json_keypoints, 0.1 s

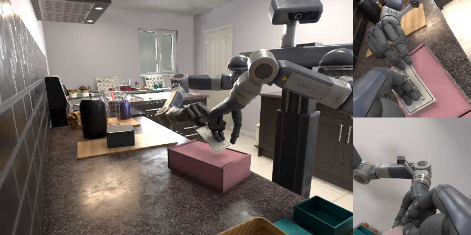R 497 -10 160, 2 88 -47, 1 47 88, 0, tips 15 41 124, 24 52 125, 6 53 125, -10 42 57, -22 41 52. L 514 75 140, -1 4 -100, -9 99 4, 26, tips 15 -26 124, 23 -67 125, 6 -67 125, -10 -40 66, -21 -39 60. Base. Camera 1024 492 350, -59 -77 -22, -79 61 -2
{"right": {"points": [494.7, -116.0, 216.4, 496.5, -14.8, 151.2, 496.7, -5.4, 168.8], "thumb": [15.1, 40.6, 124.1], "index": [24.2, 51.9, 125.3], "middle": [6.0, 53.3, 124.8], "ring": [-10.1, 42.1, 57.0], "little": [-21.8, 41.1, 51.7]}, "left": {"points": [515.0, 70.7, 259.8, 512.2, 97.8, 140.7, 516.5, 52.4, 139.0], "thumb": [14.6, -26.4, 124.3], "index": [23.3, -66.9, 125.1], "middle": [6.2, -67.2, 125.2], "ring": [-9.9, -40.4, 65.7], "little": [-21.2, -39.1, 59.6]}, "base": [0.0, 0.0, 0.000]}

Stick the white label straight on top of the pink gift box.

{"right": {"points": [492.9, -117.4, 207.0, 491.1, -16.2, 141.7, 491.1, -6.8, 159.3], "thumb": [17.8, 45.6, 122.8], "index": [23.4, 49.2, 124.3], "middle": [6.0, 51.1, 123.8], "ring": [-10.5, 41.6, 57.4], "little": [-21.4, 41.1, 51.7]}, "left": {"points": [515.5, 69.3, 259.5, 512.7, 96.4, 140.4, 517.0, 50.7, 138.7], "thumb": [14.7, -26.2, 124.3], "index": [23.3, -67.1, 125.1], "middle": [6.2, -67.4, 125.3], "ring": [-10.0, -40.7, 65.0], "little": [-21.0, -39.1, 59.7]}, "base": [0.0, 0.1, 0.000]}
